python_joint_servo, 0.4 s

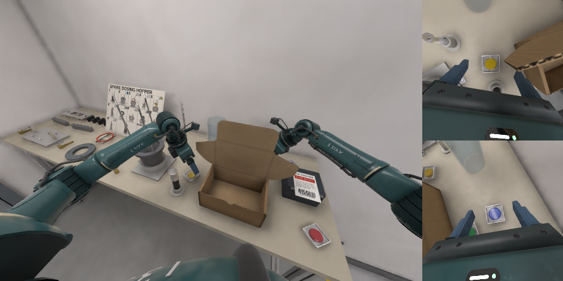R joints 69 27 -69 62 -86 61 -44, 632 -94 86, 23 58 -78, 93 -37 0, 84. L joints 51 42 -47 103 -115 94 -1, 494 192 90, 18 -19 -97, -73 -68 0, 101. Torso joints 330. Base. Head 13 37. Camera 114 19 512, 78 17 -60, 22 -98 0
right.servo_j([1.207, 0.472, -1.197, 1.077, -1.502, 1.072, -0.767])
right.gripper.move(0.084)
left.servo_j([0.882, 0.731, -0.816, 1.802, -2.015, 1.633, -0.020])
left.gripper.move(0.101)
torso.move(0.330)
base.move(0.000, 0.000, 0.000)
head.move(0.219, 0.649)

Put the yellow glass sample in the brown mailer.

left.servo_j([0.876, 0.725, -0.822, 1.776, -2.042, 1.612, -0.006])
head.move(0.217, 0.649)
